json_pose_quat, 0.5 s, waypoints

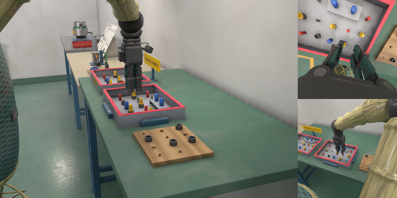R 583 154 120, 0 1 -100, 15 -99 0, 30. Camera 480 -945 428, 14 94 -31, 99 -15 -2
{"arm": {"position": [0.583, 0.154, 0.120], "rotation": [0.003, -0.997, -0.074, -0.002], "gripper": 0.030}}

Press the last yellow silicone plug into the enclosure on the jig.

{"arm": {"position": [0.600, 0.092, 0.184], "rotation": [0.001, -0.997, -0.074, 0.000]}}
